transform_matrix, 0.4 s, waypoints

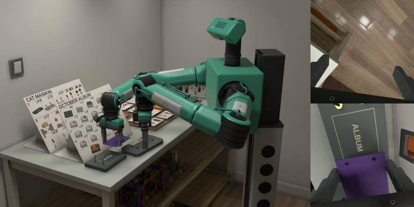R 615 49 84, 0 0 -100, 86 -52 0, 79. L 457 407 252, 0 0 -100, 0 100 0, 110. Base. Camera 453 1839 876, -2 -95 -32, -100 2 0
right matrix: 0.517 0.856 -0.005 0.615 0.856 -0.517 0.000 0.049 -0.002 -0.004 -1.000 0.084; gripper: 0.079
left matrix: -1.000 0.000 -0.002 0.457 0.000 1.000 -0.001 0.407 0.002 -0.001 -1.000 0.252; gripper: 0.110
base: 0.000 0.000 0.000

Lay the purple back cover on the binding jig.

right matrix: 0.514 0.858 0.002 0.655 0.858 -0.514 0.002 0.120 0.003 0.000 -1.000 0.085; gripper: 0.076
left matrix: -1.000 0.000 -0.001 0.457 0.000 1.000 -0.001 0.407 0.001 -0.001 -1.000 0.251
